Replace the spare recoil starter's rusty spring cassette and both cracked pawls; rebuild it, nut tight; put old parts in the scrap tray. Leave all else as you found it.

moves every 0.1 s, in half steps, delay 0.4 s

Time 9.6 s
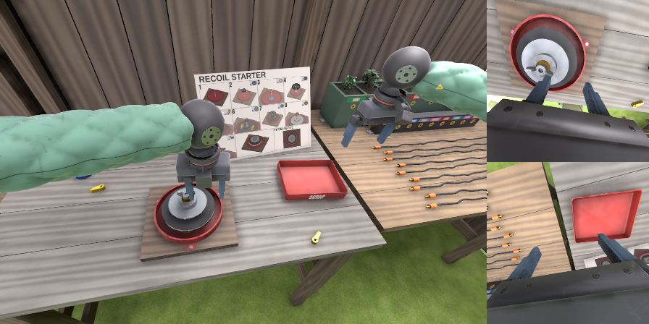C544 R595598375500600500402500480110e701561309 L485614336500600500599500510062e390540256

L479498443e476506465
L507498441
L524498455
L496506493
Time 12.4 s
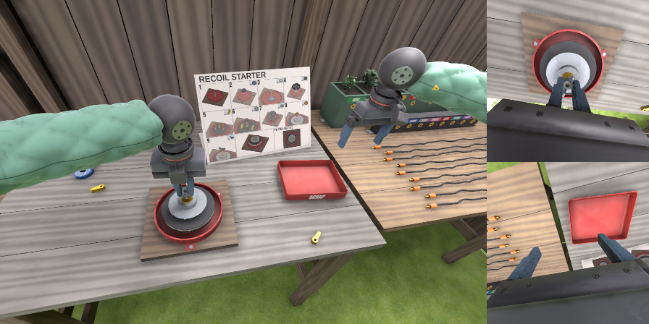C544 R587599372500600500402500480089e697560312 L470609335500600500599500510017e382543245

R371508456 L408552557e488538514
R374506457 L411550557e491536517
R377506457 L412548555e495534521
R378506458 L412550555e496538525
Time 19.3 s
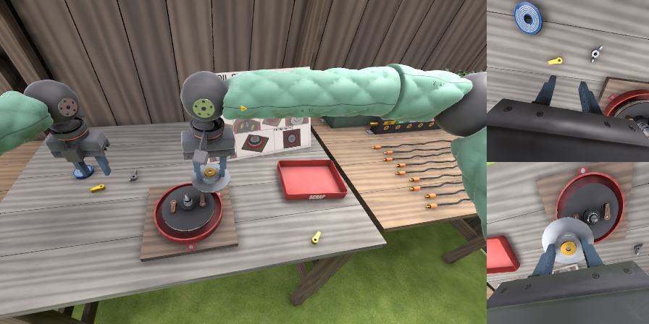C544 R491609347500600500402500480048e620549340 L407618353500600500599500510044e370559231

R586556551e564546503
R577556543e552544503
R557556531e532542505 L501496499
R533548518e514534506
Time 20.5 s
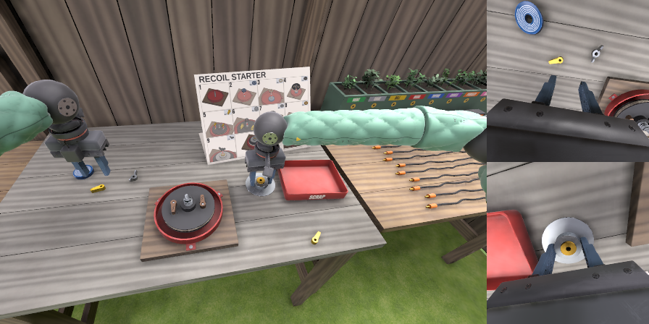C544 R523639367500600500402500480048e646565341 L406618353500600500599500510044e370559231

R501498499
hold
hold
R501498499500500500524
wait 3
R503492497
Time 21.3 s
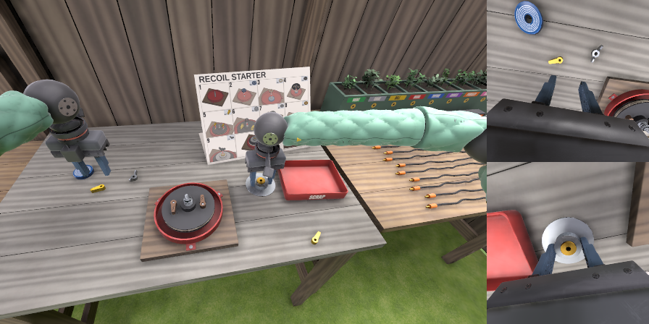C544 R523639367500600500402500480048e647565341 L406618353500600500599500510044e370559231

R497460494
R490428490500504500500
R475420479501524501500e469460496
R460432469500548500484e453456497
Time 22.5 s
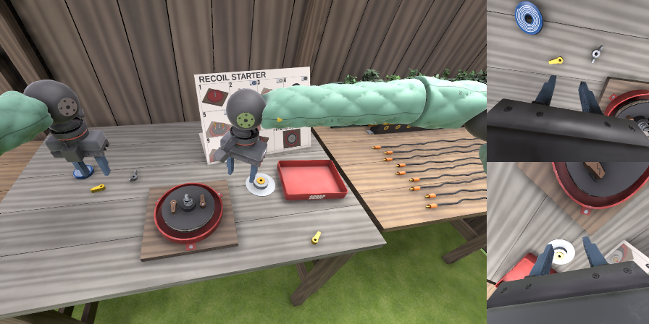C544 R502617353501600500416500554056e627545338 L406618353500600500599500510044e370559231

R446490460501564501500
R460500469500542503500
R479502481499520501500
R496500493
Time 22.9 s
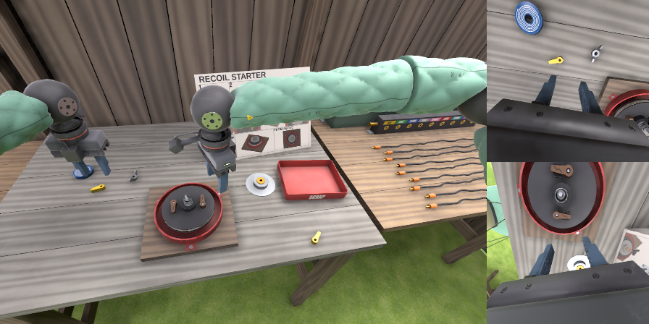C544 R488611343500600500455500590056e615536334 L406618353500600500599500510044e370559231

R501500499
hold
hold
hold
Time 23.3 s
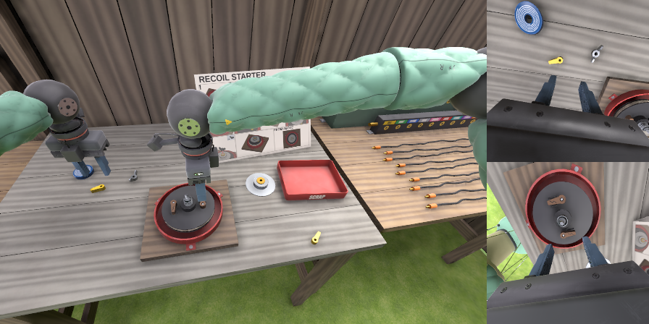C544 R480611337500600500481500598056e605531331 L406618353500600500599500510044e370559231

hold
hold
R503512497
R503528497
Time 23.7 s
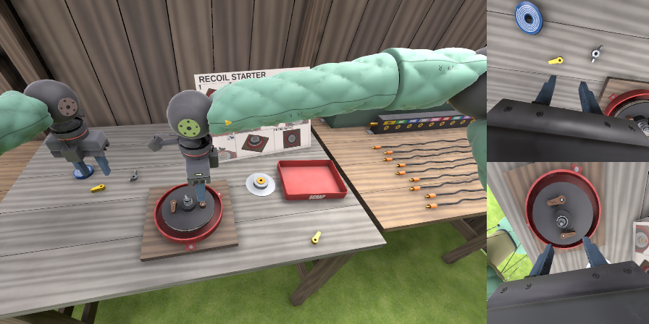C544 R480612337500600500481500598056e605531332 L406618353500600500599500510044e370559231

R501544499500502500500
R503548500
R503542500e483524511
R503530497
R503516497
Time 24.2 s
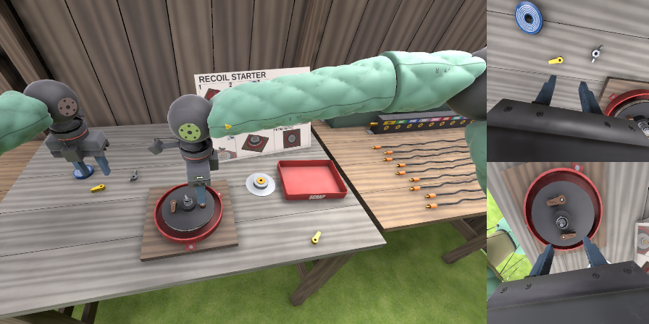C544 R480616337500600500481500598056e604534333 L406618353500600500599500510044e370559231

R503506497
R501502499
hold
hold
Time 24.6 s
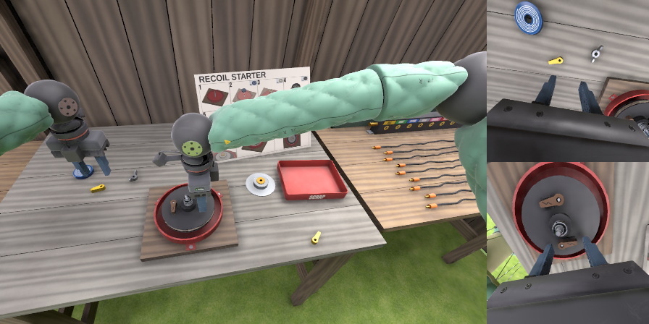C544 R480625337500600500482500598056e603536334 L406618353500600500599500510044e370559231

hold
R503496497500500500460
R503496497500500500460
R503498500501500501460
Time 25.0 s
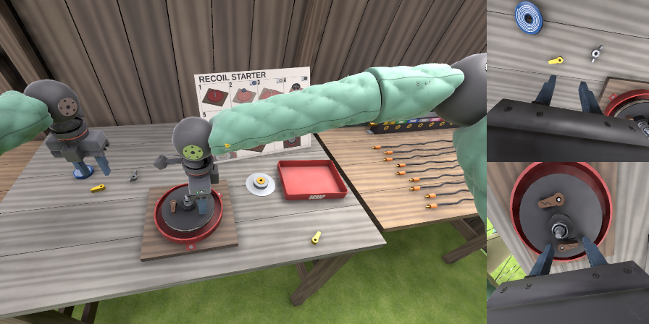C544 R480626337500600500482500598056e603536334 L406618353500600500599500510044e370559231

R503498500501500501460
R503498497500500500490
R503496497500500500490
R501478499500500500490
R501446499
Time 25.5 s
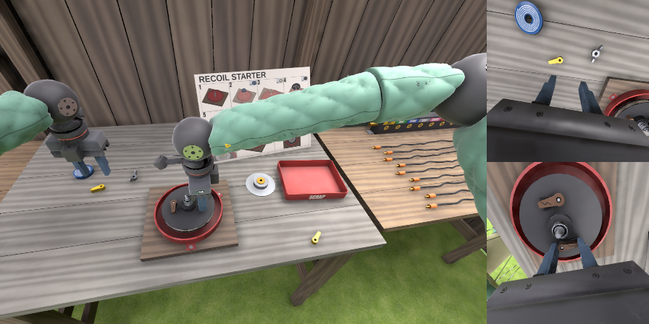C544 R480626337500600500482500598037e603536334 L406618353500600500599500510044e370559231

R504410499
R507384499e505466482
R527394508e520468484
R562432524e550488494
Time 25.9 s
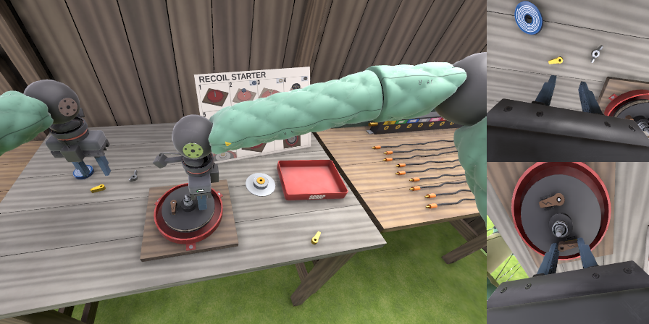C544 R480621337500600500481500598037e604535333 L406618353500600500599500510044e370559231

R591476541e573510505
R606512551e585526511
R607534550e583536515
R606542546e580538512
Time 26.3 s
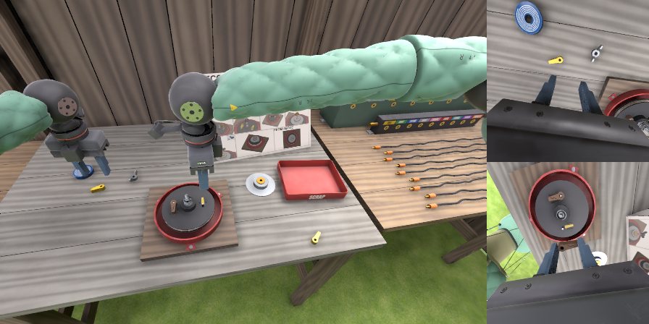C544 R486601340500600500482500598037e612527329 L406618353500600500599500510044e370559231

R606540546e579538508
R608540547e582542505
R609540549e582544502
R606540548e576542499
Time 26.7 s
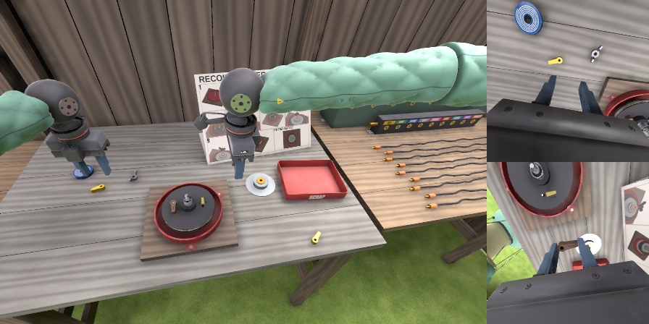C544 R508607350499600500481500598037e632532330 L407618353500600500599500510044e370559231

R608542547e577544497
R605540547e574544494
R589542539e558540495
R566540529
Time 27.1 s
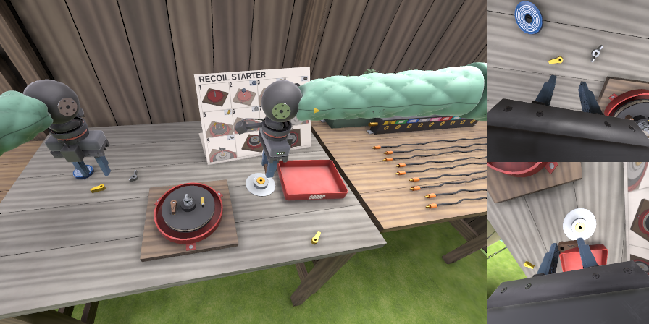C544 R531616361500600500481500598037e652539329 L406618353500600500599500510044e370559231

R541532517
R518516508
hold
hold
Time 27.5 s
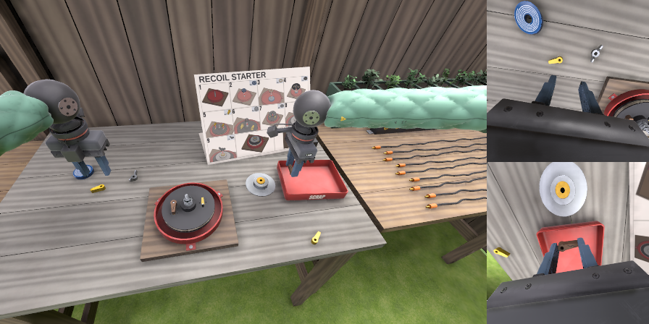C544 R548625369499600500482500598037e665545327 L407618353500600500599500510044e370559231

hold
R503498497
hold
hold
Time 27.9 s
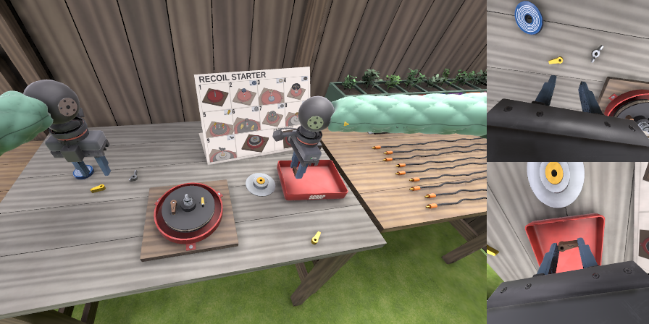C544 R551628371500600500482500598037e668548327 L406618353500600500599500510044e370560231

hold
hold
hold
R501498499
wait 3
R500520494
R499540493
R502544496
R501534499
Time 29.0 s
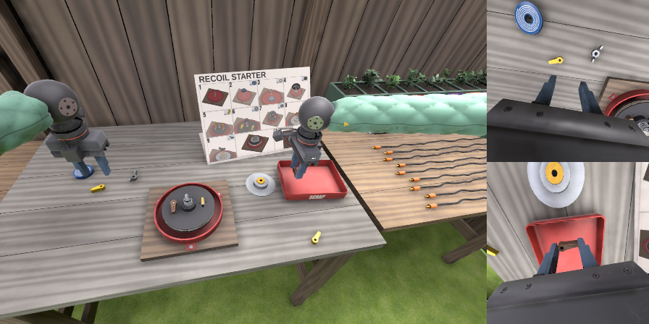C544 R551628371500600500482500598037e668548327 L406618353500600500599500510044e370559231

R503520497
R503508497e490504507
hold
hold
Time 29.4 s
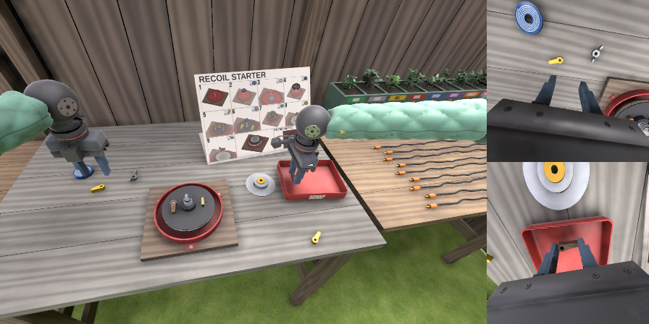C544 R551636370500600500482500598037e668552329 L406618353500600500599500510044e370559231

R501500499
hold
hold
R501500499500500500519
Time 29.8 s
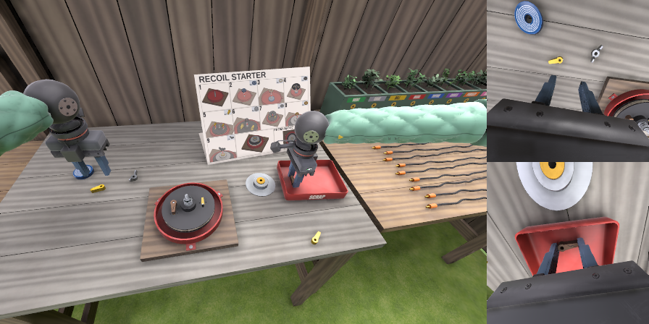C544 R551638370500600500482500598037e667552329 L406618353500600500599500510044e370559231

hold
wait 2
R501496499
hold
R500476497
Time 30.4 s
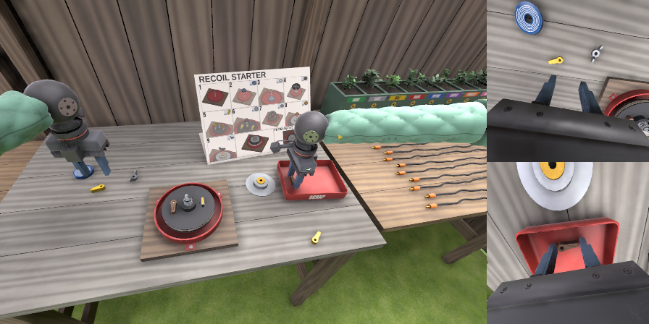C544 R551638370500600500482500598056e667552329 L406618353500600500599500510044e370560231

R500444497
R482418490
R450412476e453460503
R418428462e425458513
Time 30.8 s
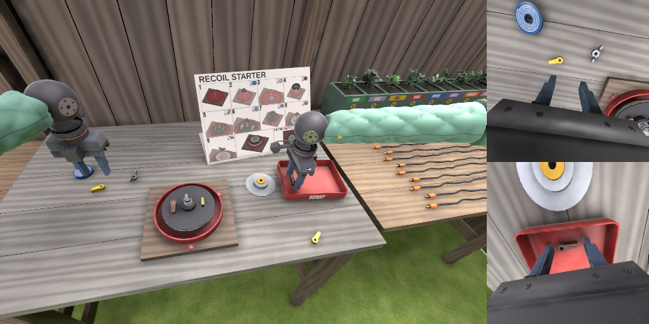C544 R551638370500600500482500598056e667552329 L406618353500600500599500510044e370559231

R397454454e406468523
R388474451e397480528
R388482451e395484525
R390482450e390486521
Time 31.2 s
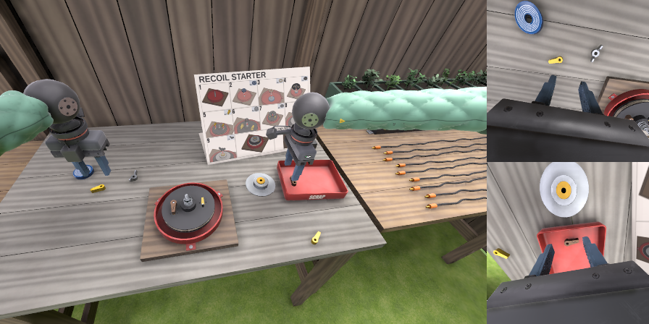C544 R541621366500600500482500598056e660543328 L406618353500600500599500510044e370560231

R390480447e388488518
R390478450e386490514
R388480449e384494511
R386480448e380496506
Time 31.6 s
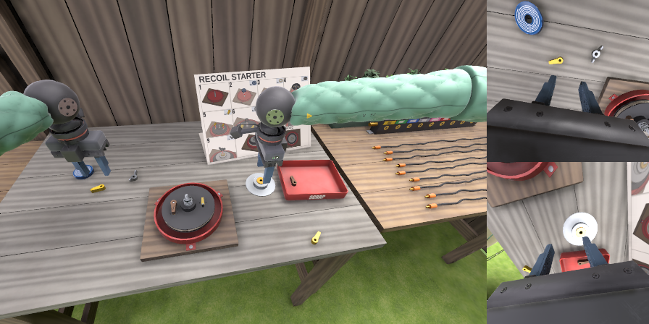C544 R516617355500600500482500598056e639537332 L406618353500600500599500510044e370559231

R390482450e383498501
R390480450e381502496
R387482450e380506492
R400488455e390510491
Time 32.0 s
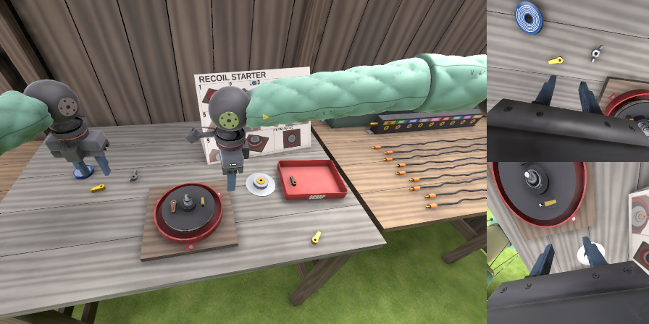C544 R492613345500600500482500598056e616533333 L406618353500600500599500510044e370559231

R423502465e412516495
R455508479
R482506490
R500500497
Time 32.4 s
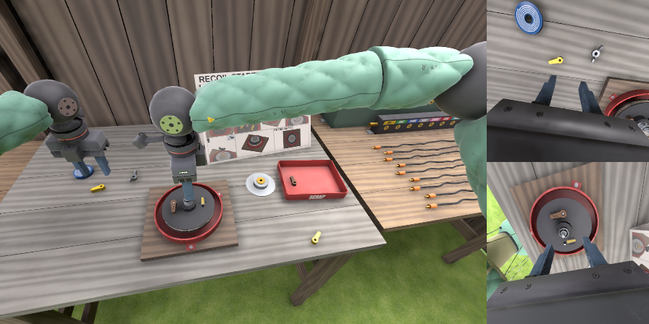C544 R468610335501600500481500598056e593531330 L406618353500600500599500510044e370559231

hold
R504498499
hold
R501498499
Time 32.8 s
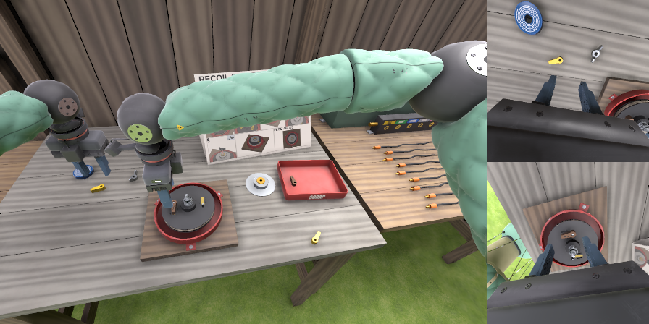C544 R462612332500600500482500598056e587532329 L407618353500600500599500510044e370559231

hold
hold
hold
hold
